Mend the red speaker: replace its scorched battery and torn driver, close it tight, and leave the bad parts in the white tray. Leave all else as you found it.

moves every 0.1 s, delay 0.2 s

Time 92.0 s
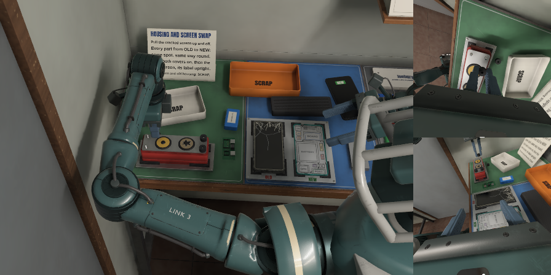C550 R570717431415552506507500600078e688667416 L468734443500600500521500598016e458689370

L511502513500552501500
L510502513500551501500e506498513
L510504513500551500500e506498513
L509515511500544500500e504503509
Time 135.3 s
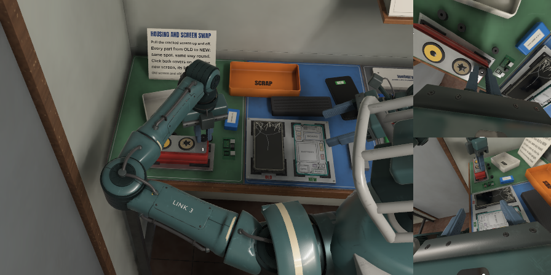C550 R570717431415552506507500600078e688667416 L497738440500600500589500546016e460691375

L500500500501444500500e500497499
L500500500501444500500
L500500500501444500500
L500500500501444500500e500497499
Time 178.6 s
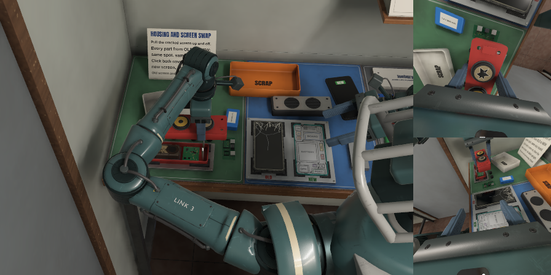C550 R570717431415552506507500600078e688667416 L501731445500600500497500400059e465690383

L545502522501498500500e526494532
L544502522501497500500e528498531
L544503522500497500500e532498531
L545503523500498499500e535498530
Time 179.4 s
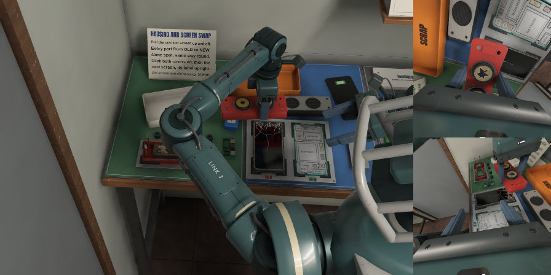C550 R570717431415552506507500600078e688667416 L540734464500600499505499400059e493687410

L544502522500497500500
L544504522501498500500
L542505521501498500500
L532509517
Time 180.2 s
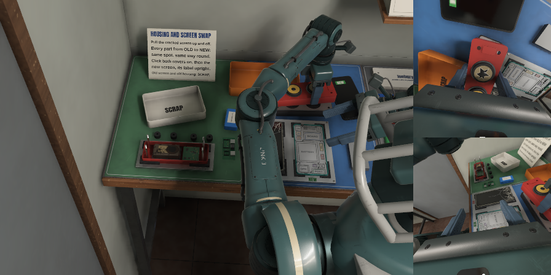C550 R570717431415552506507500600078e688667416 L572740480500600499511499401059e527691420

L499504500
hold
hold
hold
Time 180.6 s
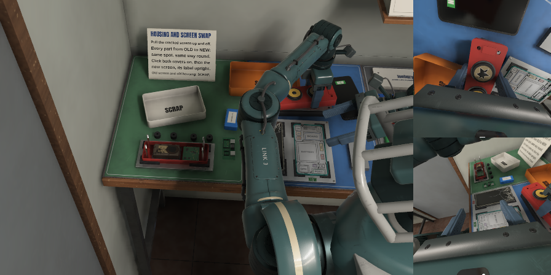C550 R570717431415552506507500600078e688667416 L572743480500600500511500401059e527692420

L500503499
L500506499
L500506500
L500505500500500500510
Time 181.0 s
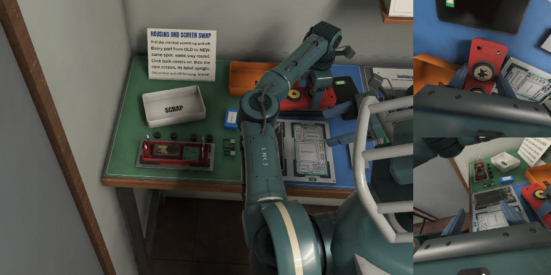C550 R570717431415552506507500600078e688667416 L572744480500600500511500401059e527692420

L500503500500500500508
hold
hold
hold
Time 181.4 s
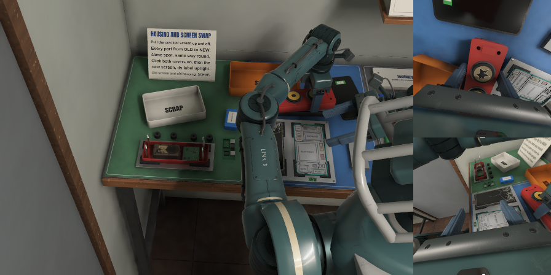C550 R570717431415552506507500600078e688667416 L572746480500600500511500401067e527693420

hold
L500498500
L500496500
L500492500
L500489500
L500485499
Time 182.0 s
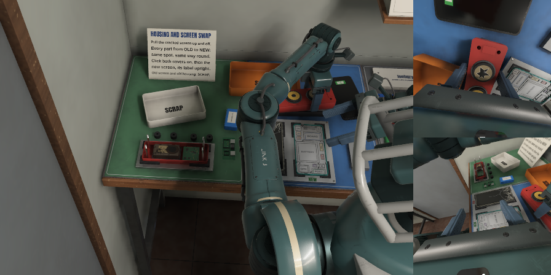C550 R570717431415552506507500600078e688667416 L572744480500600500511500401067e527692420

L499483499500500500511
L490483496501496500500
L478485491500492500500
L465491485500487500500e457492492
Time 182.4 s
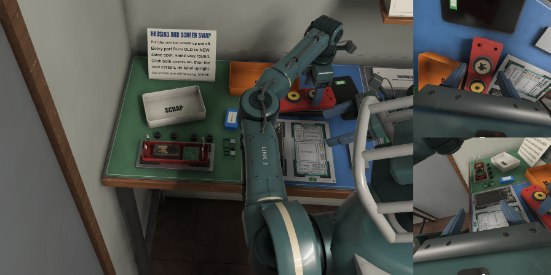C550 R570717431414551506507500600078e688667416 L571737479500600500513500401078e525689420

L458496481500482500500
L453499479500480500500
L453500479499481500500
L453501479499481500500e455498478
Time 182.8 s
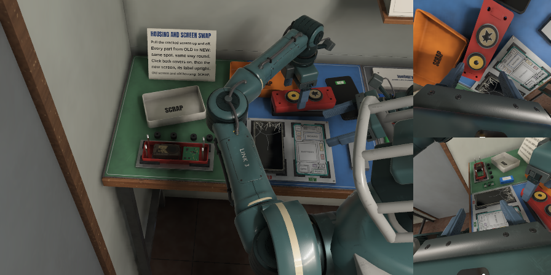C550 R570717431415552506507500600078e688667416 L553734472500600501536501407078e504687415

R499500500500500500474 L453500479500481500500
R493501500 L453499479500481500500
R484503501 L454500480499481500500
R470505502 L453500480499481500500
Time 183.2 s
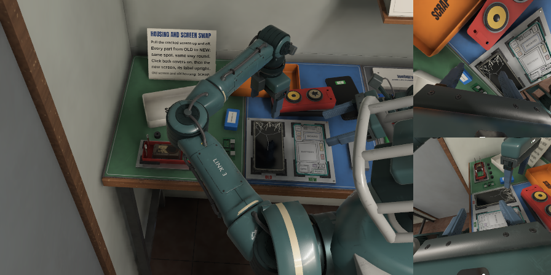C550 R569717431414551506507500600066e687666417 L533734463500600501561501421078e485687405

R459507502 L453500480500481500500
R452508502 L453500479500481500500e471501468
R449508503 L453500479499481500500e474500467
R448508504 L454500479499481500500e477501467
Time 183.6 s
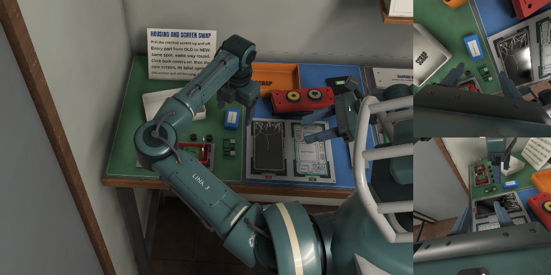C550 R552720432415552506507500600052e662651420 L512734454500600501581500442078e471688392

R448509504 L454500479500481500500
R448509503 L453500479500481500500
R448508503 L453500480500481500500
R450507503 L456501481500482500500
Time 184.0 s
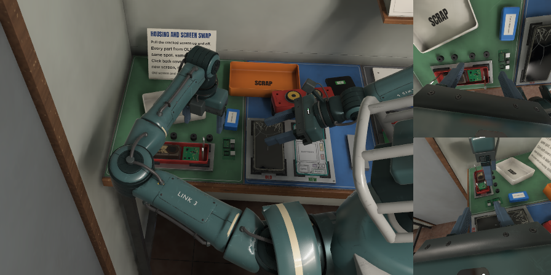C550 R529724434415552506507500600052e635649421 L492734445500600500595500468078e461690377

R454507503 L460501482499483500500
R466505502 L470503487499488500500
R479503502 L482504492500493501500
R491501502 L493503497
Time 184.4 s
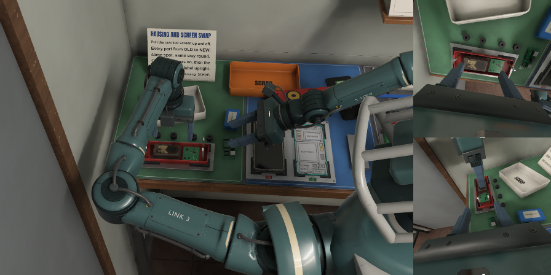C550 R510727435414552506506500600052e619657423 L475735438501600500600499491078e456692366

hold
hold
hold
R494503501 L500503500
R487507501 L500507501
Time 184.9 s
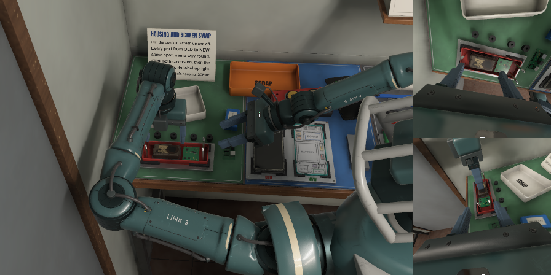C550 R508728435414551506507500600052e618658423 L473736437500600500600500494078e456693365

R479513501 L499515501
R474516502 L500520500e499502497
R471518502 L500522500500500499500
R471517502 L500520500
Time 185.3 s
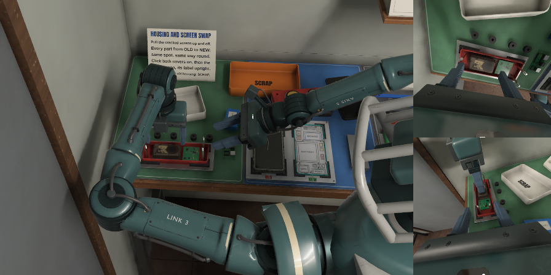C550 R501732436414551506507500600052e611665424 L473740437499600500600501494078e456694365

R471517502 L499515500
R472517502 L500509500
R476514501
R482511501 L500501500500500500460
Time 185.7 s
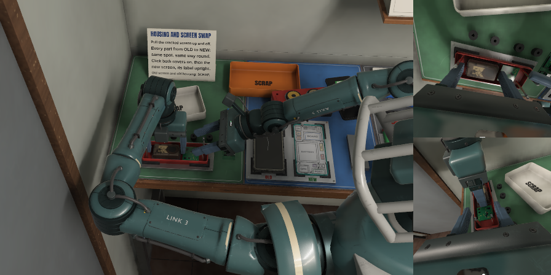C550 R488739437414552506507500600052e602680425 L473748437500600500600500494078e456695364

R488507501 L500500500500500500460
R492505501 L500500500500500500460
R496502501 L500500500500500500460
L500500500500500500490
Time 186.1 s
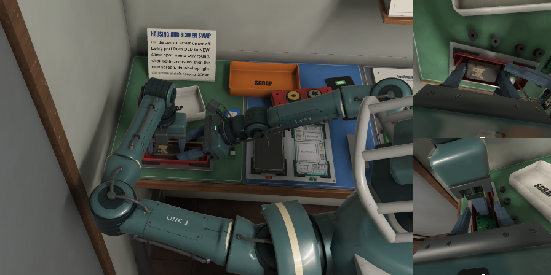C550 R481744437415552506507500600052e598689425 L473748437500600500600500494067e456696364

R500500500 L500500500500500500490
L500500500500500500490
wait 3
R500501500 L500499500
R500502500 L500498500
R500503500 L500496500
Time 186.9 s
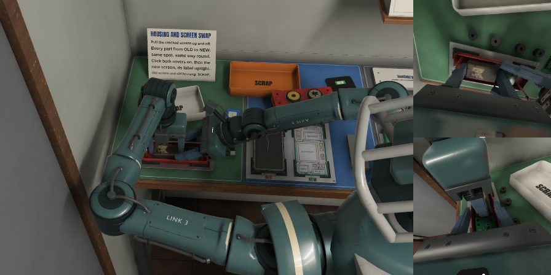C550 R481744437414551506507500600052e598689424 L473748437500600500600500494067e456696364

R500503500 L500494500
L500494500
R500504499 L500493500
hold
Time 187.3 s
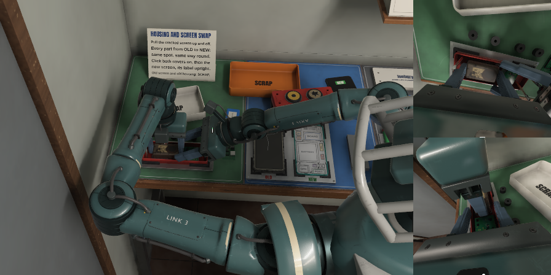C550 R480744438414551506507500600052e597690424 L473748437500600500600500494067e456695364

L500495500
hold
hold
hold
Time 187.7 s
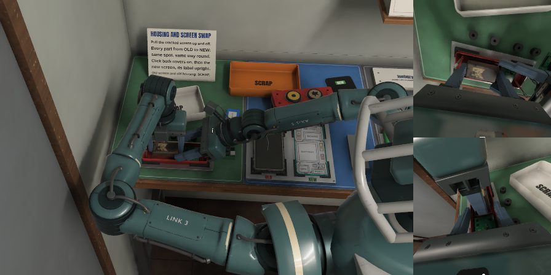C550 R480744438414551506507499600052e597690424 L473746437500600500600500494067e456695364

hold
L500501500
L500501501
hold
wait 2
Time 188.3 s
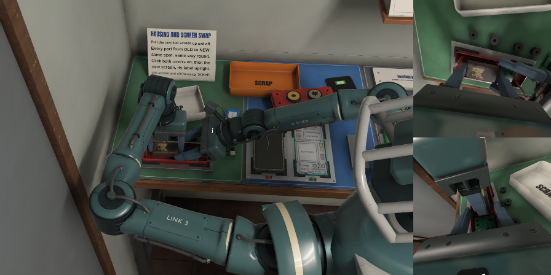C550 R480744438414551506507499600052e597690424 L473746437500600500600500494067e456695364

R500501499 L499499500
R501498499 L500496500
R506495499 L500492500
R513491500 L500488500
R525485499 L500484500
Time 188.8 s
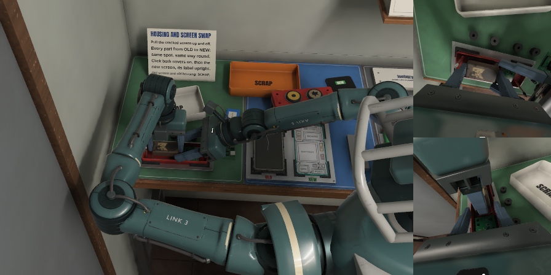C550 R481743437414551506507500600052e598688425 L473744437500600500600500494067e456695364

R535479498 L500481500
R541475497 L501480500
R544475497 L500481502
R546478497 L499483511500498500500
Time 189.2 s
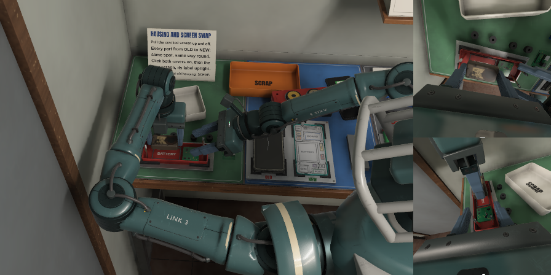C550 R495735436414551506507500600052e607669424 L473737437500600500600500494067e456693365

R549481497 L498487523500495500500
R550486497 L497497536500492500500e513492532
R550490497e542478497 L496506545500491500500e518493540
R551491496e544483497 L496512549500490501500
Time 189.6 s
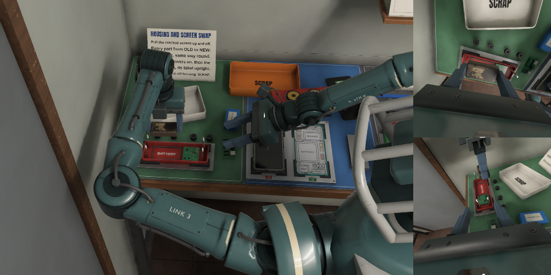C550 R516727435414551506507500600052e623654422 L472732447501600500600499501067e460690374

R551491496e549488499 L496516549500490501500
R551491496e553494500 L496516546501490501500
R551492497e559501500 L496515542501491500500
R551492497e566511500 L497512531501493500500
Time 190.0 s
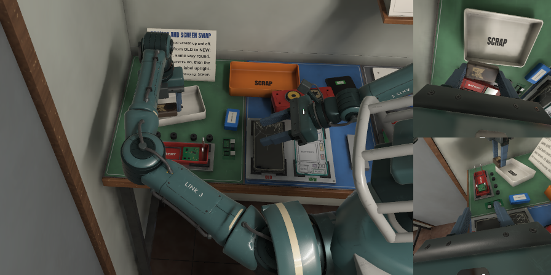C550 R538723433414551506507500600052e643647420 L470738467500600499599500515067e471690393

R551491497e573525501 L498508519500496501500
R548491496500499500500e577540502 L498503509
R543493497
R533495499 L499500500501500500500
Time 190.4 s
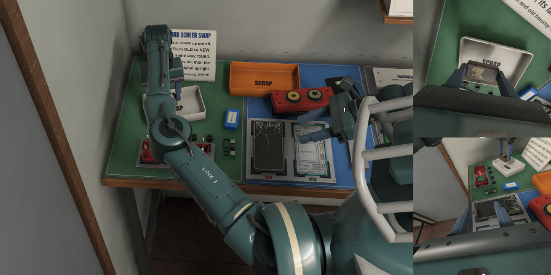C550 R560719431414551506507500600052e674657419 L470741477500600499598500522067e482692403

R521497499
R509499500 L500500500
hold
hold
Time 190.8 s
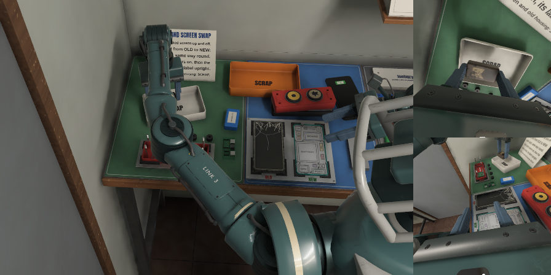C550 R570717431414551506507500600052e689669417 L470741477500600500598500522067e481692403

R500500500
hold
hold
L500499500
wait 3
L499503501
L499506501
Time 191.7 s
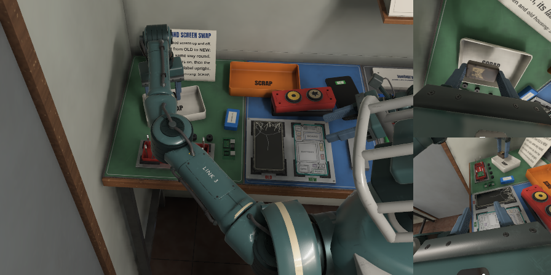C550 R570717431414551506507500600052e689669417 L470741477500600500598500522067e481691403

L499511500
L499513500
L500514500
L500514500
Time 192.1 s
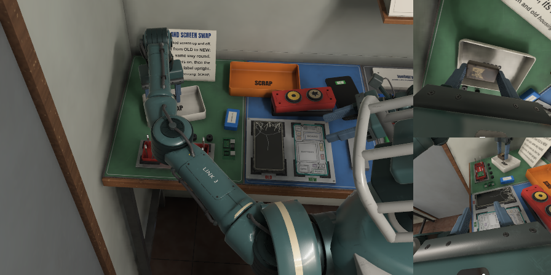C550 R570717431414551506507500600052e689669417 L469745477500600500598500522067e481694403

L500510500
L500506500499500500510
L500503500499500500508
L500501500500500500500
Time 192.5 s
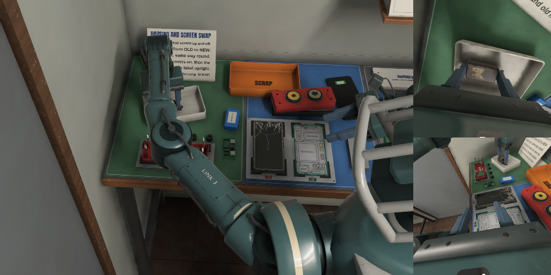C550 R570717431414551506507500600052e689669417 L469750477500600500598500522068e481696403

hold
hold
hold
L500498500
L500497500
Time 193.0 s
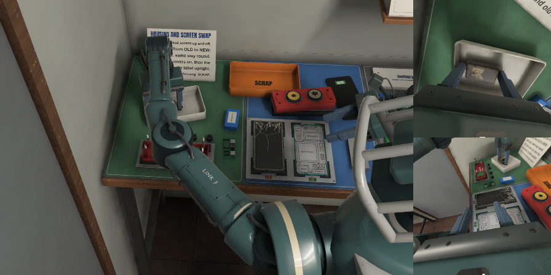C550 R570717431414551506507500600052e689669417 L469750477500600500598500522075e481696403

L500495500
L501492500
L500489500
L501487499500499500505
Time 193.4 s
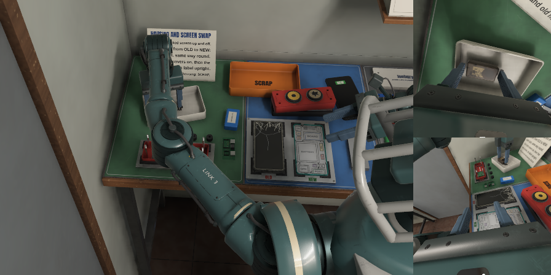C550 R570717431414551506507500600052e689669417 L469748477500600500598500522075e481695403

L507486498500497500500
L516486497500492500500
L528490495500480500500
L540493492500468500500e491493491
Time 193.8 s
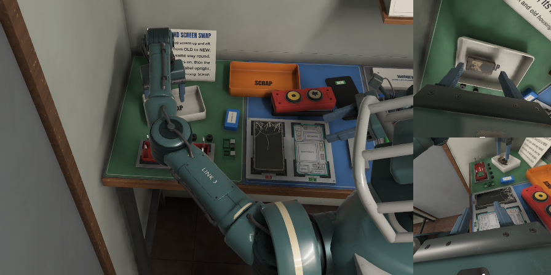C550 R570717431414551506507500600052e689669417 L473742476500600500596500528080e480692402

L546495491500464500500
L547496490500465499500
L547497491500465499500
L547497491500465499500
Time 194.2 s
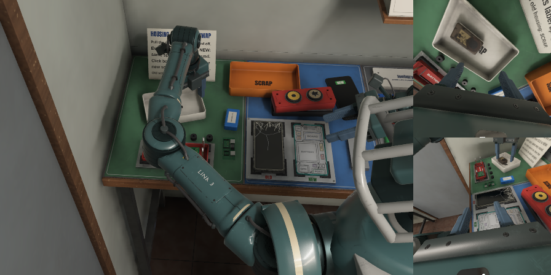C550 R570717431414551506507500600052e689669417 L491740473500600500572500570080e477690399

L546498491500464499500e505495504
L543500491500465499500e507494506
L532506493500475500500
L520510496500487500500
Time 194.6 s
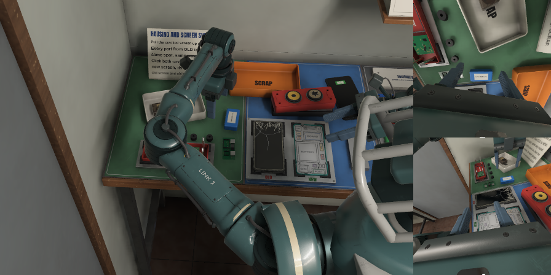C550 R570717431414551506507500600052e689669417 L511739468500600500527500596080e479688400

L509512498
L503511500500499499500
L500508500
L499505500
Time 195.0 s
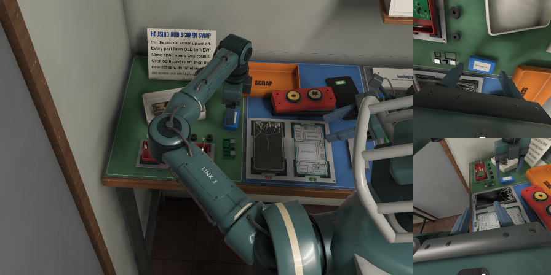C550 R570717431414551506507500600052e689669417 L517744467500600500515500599080e480690401

hold
hold
hold
L501504500
L501507500499500500500
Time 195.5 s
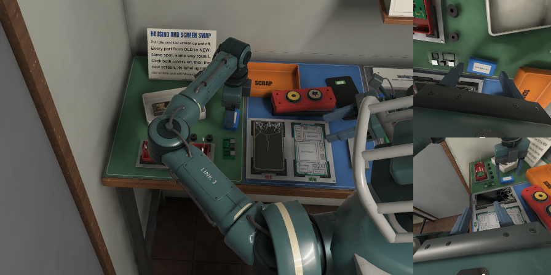C550 R570717431414551506507500600052e689669417 L516745467500600500515500599080e480691401

L501511500
L500512500
L500511500
L500507500
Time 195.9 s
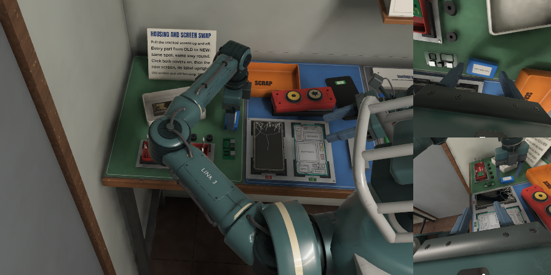C550 R570717431414551506507500600052e689669417 L517749467500600499515501599080e480693402

hold
L500501500
L500500500500500500460
L500500500500500500460
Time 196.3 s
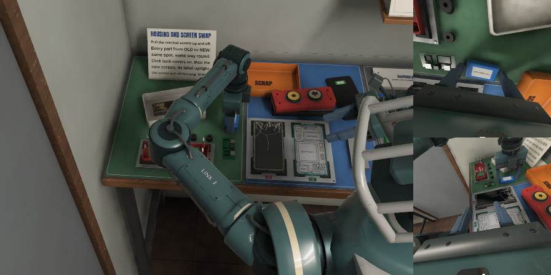C550 R570717431414551506507500600052e689669417 L517751467500600499515500599080e480694402

L500500500500500500460
L500500500500500500460
L500500500500500500490
L500500500500500500490
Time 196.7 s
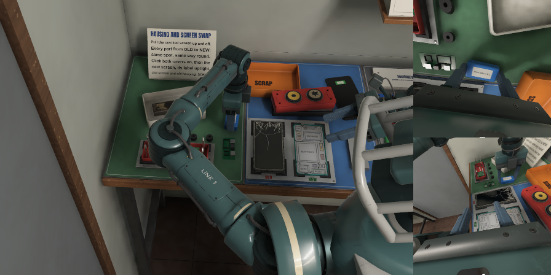C550 R570717431414551506507500600052e689669417 L517751467500600499515501599067e480694402

L500500500500500500490
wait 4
L500498500
L500496500
L500492500
L500489500
L500485500
L500482500
